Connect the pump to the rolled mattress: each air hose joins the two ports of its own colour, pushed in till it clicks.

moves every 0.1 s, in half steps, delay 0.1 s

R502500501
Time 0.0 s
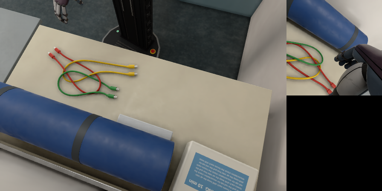C572 R423658388500600500443500418080t513490603i518589604m503590605r489590602l476588586e387585445

hold
Ri501500500r500491501l500498501
Rm501500500r500464495l502480506
Ri502500500m502500500r502446473l505455497
Rr502455456l506448474
Rl504466460
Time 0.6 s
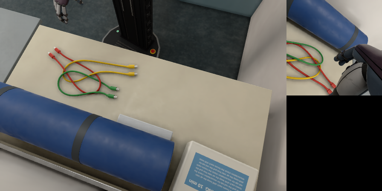C572 R423658388500600500443500418080t513490603i519589604m505590605r490544589l479556590e387585445

Rr501496480l502488467
Rl500499487
Rr500500496l500500496
Rr500501496l500501498 B500502501
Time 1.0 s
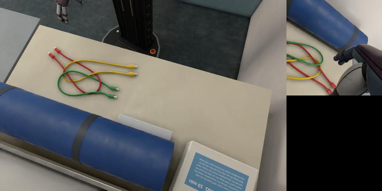C572 R423658388500600500443500418080t513489603i520589604m505590605r492533559l482532552e387585445

B499509502
B498518505
B498527507
B497535510
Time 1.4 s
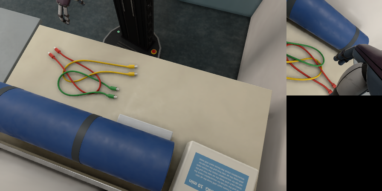C572 R428658386500600500444500417080t513489603i520589604m505590605r492534555l482533550e393585440

B496543512
B495550514
B495556515
B495561516
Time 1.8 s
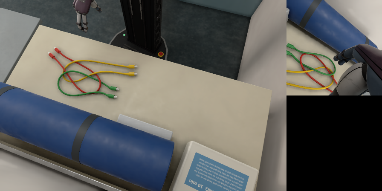C572 R449658375500600500447500415080t513489603i520589604m505590605r492534555l482533550e413585428

B494564517
B494567518
B493569519
B493570519
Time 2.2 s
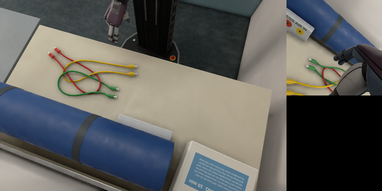C572 R479658362500600500451500413080t513489603i520589604m505590605r492534555l482533550e441585412

B494569519
B494568518
B494564517
B494560517
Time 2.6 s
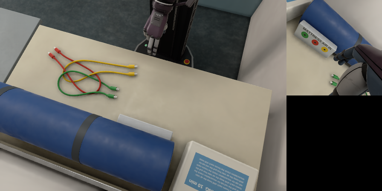C572 R512658349500600500456500410080t513489603i520589604m505590605r492534555l482533550e471585397

B495556516
B496550513
B496543511
B497535510
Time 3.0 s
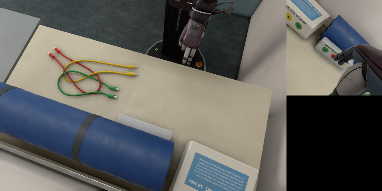C572 R539658340500600500460500408080t513489603i520589604m505590605r492534555l482533550e493585387

B498527508
B498518505
B499509502
hold
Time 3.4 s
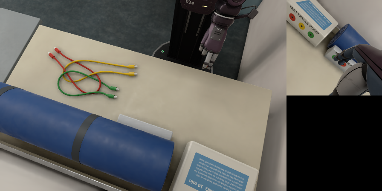C572 R551658337500600500462500407080t513489603i520589604m505590605r492534555l482533550e502585384

hold
hold
hold
hold
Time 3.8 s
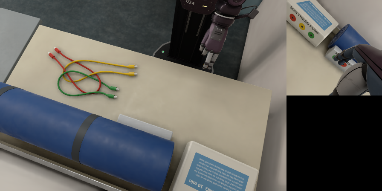C572 R550658337500600500462500407080t513489603i520589604m505590605r492534555l482533550e502585384

hold
hold
R498502499t500501500i500499500m500499500
R480510495498498499500t500512501i500485501m500488500
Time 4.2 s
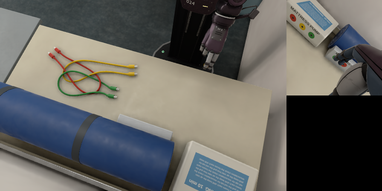C572 R550658337500600500462500407080t513490603i520589604m505589605r492534555l482533550e502585384

R457520488497496496500
R424532484496494494500t500514501i500487500m500488500
R399544481495494491500t500512500i500489500m500488500
R382552484494492490500t500513500i500488500m500488500
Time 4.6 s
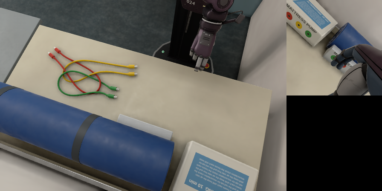C572 R537664334504600498465499406056t513505605i520572605m505575605r492534555l482533550e489589384

R376554490494490490500t500513500i500488500m500488500e379548531
R372556499493490492500t500511500i500495500m500488500e378556548
R373554506493490492500t500503500i500495500m500495500e370578560
R373554515495492491500t500503500m500495500e359612577
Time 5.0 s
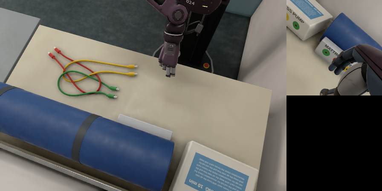C572 R512675332511599494472497404031t513518605i520561605m505561605r492534555l482533550e464601393

R373554521495492491500t500504499m500497499e368630597
R373558530494492490500t502521494i499490497m500489496r500500498l500500498e391632619
R376556537494490490500t500508499i500495499m500496499r500500499l500500499e420620630
R382558544494490490500t500497501i500501500m500502501r500500501l500499500e446606636
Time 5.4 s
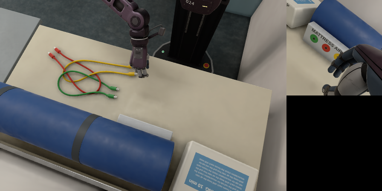C572 R487686338518598491478495403010t514530602i519553604m505553603r492534554l482533549e441626414

R387560551495492491500r500500501l500500501e468594633
R400568552494492493500e485576615
R413572547496492494500e496560589
R443566535497494496500
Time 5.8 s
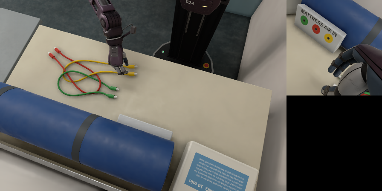C572 R466699348525596489483493402025t513521604i520558605m505559605r492534555l482533550e437642437

R468556520
R489534508
R499514502500500500500
hold
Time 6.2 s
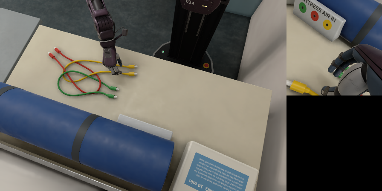C572 R462707350526596489485493401025t513520604i520558605m505559605r492534555l482533550e437645440

hold
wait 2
R504498497
hold
hold
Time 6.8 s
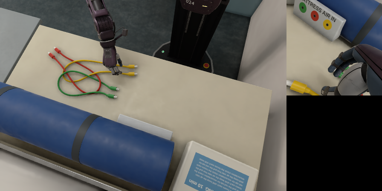C572 R462707350526596489485493401025t513520604i520558605m505559605r492534555l482533550e437645439

hold
R517510501
R530524501
R541540502501498498500
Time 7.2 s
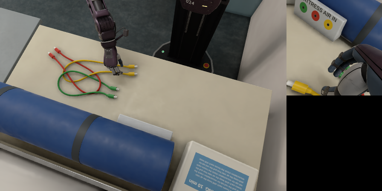C572 R464709350526596489485493401025t513520604i520558605m505559605r492534555l482533550e437645438

R539548501
R530552501
R518550500
R509542500
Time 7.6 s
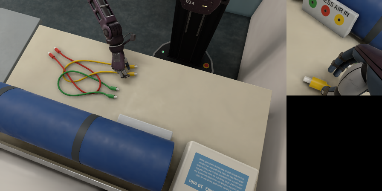C572 R470719351527596490485493401025t513520604i520558605m505559605r492534555l482533550e437649433

R504530500
R502516501
hold
hold
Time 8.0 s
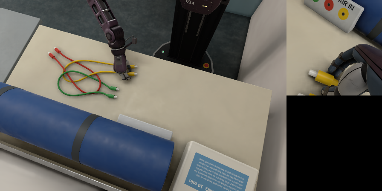C572 R471723351527596489485493401025t513521604i520558605m505559605r492534555l482533550e437651432

Rt499505500i500496500m500495500
hold
Rm500495500
Rt499505500i500496500m500495500
Rt500504500i500496500m500495500
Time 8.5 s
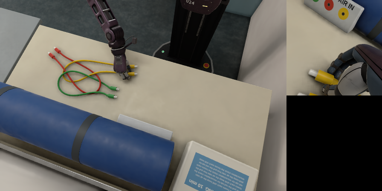C572 R471723351527596489485493401017t513525604i520554605m505554605r492534555l482533550e437651432

R502502501t500504500m500495500
Rt500499500i500501500m500495500
Rt500506498i500498499m500498499
Rt501515495i499494498m500495497r500500498l501500498
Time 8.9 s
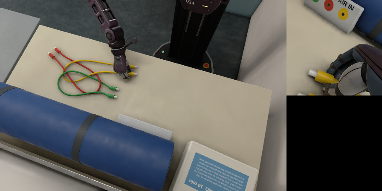C572 R471723351527596489485493401014t513525605i520553605m505550606r492534555l482533550e437651432

Rt502523491i499490497m499491495
Rt502523491i498489496m499490495r500500497
Rl501500498
Rr500500498
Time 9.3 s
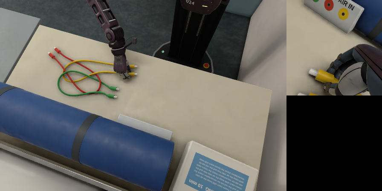C572 R471723351527596489485493401010t513528604i520552605m505551605r492534553l482533548e437651432

Rr500500498l500500498
Rr500500498l500500498
hold
R500490500r500500498l500500498
R501470498
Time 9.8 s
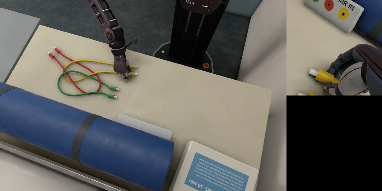C572 R471723351527596489485493401010t512528604i519552605m505551605r492534550l482533545e437651432

R503444495502506501500t502518493i499491497m500492496r500501498l500501498
R505420489504514500500t502515495i499493498m500493497
R509412480508528497500
R513418468513542495500t502516494i499492498r500501499l500501499
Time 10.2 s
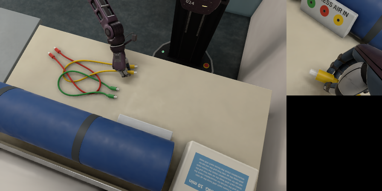C572 R471711349526596489479495402011t513528604i519552605m506551605r492534548l482534543e437647434

R514438460516552494500t502519493i499491497m499491496e502470439
R514460456517556492500t502521492i499489497m499490496e504470422
R513478458515558492500i499489496r499501499e511480417
R513492458514560489500t502521491e513482417
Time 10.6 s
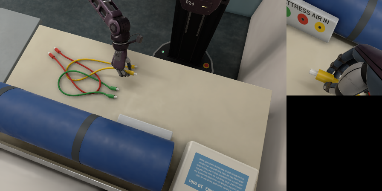C572 R473700342527596490447506416010t513528604i520552605m505551605r492535547l482535543e438641420

R513500458512560488500t502522491i498489496m499489495
R513498458511560485500
R515502459511558485500t503520493i498490497m500490496e527478424
R514500460510558485500t503522491i498489496m500489495e532460429
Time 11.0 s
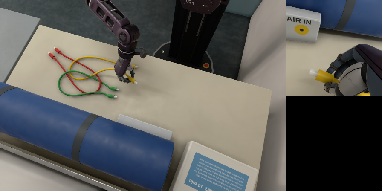C572 R475700333531594486419519445010t512528604i520552605m504551605r491536547l482535543e442639404

R513498459506558483500t503519493i499490497m500490496e540448430
R514498460504560482500t502516494i499492497m500491496e538462438
R514500460503560484500e538470443
R514500462501558483500t502518494i498491497m500490496e536486448
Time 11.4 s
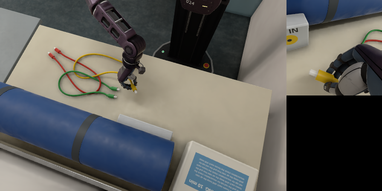C572 R478700325535591477407531482010t512528604i520552605m505551606r491536547l482535543e450631391

R514502460500558482500t502516495i498492498m499491497e536486453
R514504462497558483500t502517494i498491497m499491496e534492456
R515508463496556485500e529502463
R514514467494552484500t502517494i499491497e525514465
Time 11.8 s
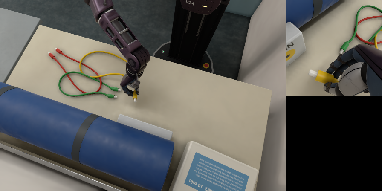C572 R480700316533586462411542519011t512528604i520552605m506551606r491536547l482535543e456629382

R513524473495544487500
R509530482495532491500
R507528490497518496500
hold
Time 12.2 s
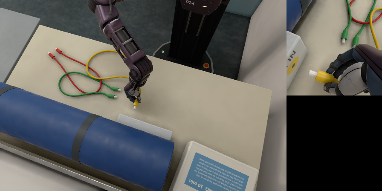C572 R482705311528583451423550540010t512528604i521551605m506551606r491536547l482535543e460633377

hold
hold
hold
hold
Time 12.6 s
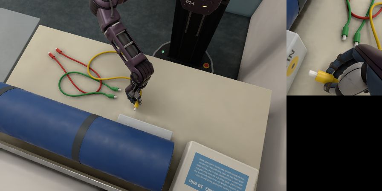C572 R482706310528582451424550541010t512528604i521551605m506551606r491536547l482535543e460634377

hold
R501498503
hold
hold
